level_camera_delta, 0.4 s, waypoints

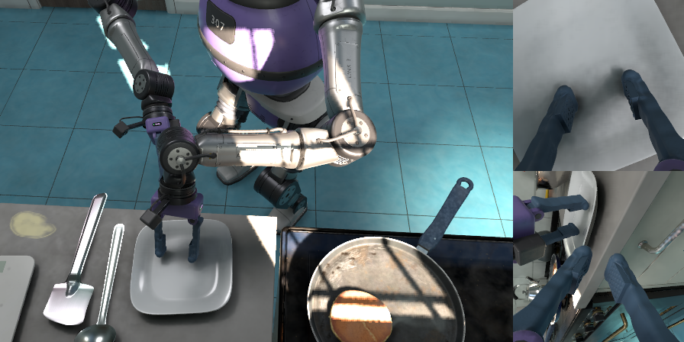R -192 791 520, 18 35 -92, -7 94 34, 16. L -156 802 360, -9 86 -50, -98 0 18, 48. Camera 829, 0 83 56, 100 0 0

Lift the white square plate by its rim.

R500500500 L490506525
